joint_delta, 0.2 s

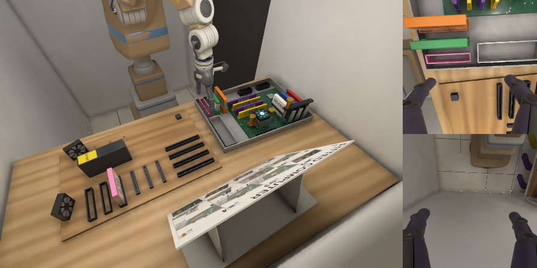R joints 152 4 -145 69 -85 71 35, 404 -243 380, 0 0 -100, 0 100 0, 126, tips 0 -74 146, 0 74 147. L joints 1 136 -129 121 28 21 -24, -117 572 113, 0 0 -100, 7 100 0, 113, tips 0 65 146, 0 -64 146. Torso joints 481. Base. Camera 139 1097 602, -26 -59 -76, -90 44 -3

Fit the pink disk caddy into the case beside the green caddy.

R501501501501500500500500 L439529624498472518590499t500500500i500500500 B500500500
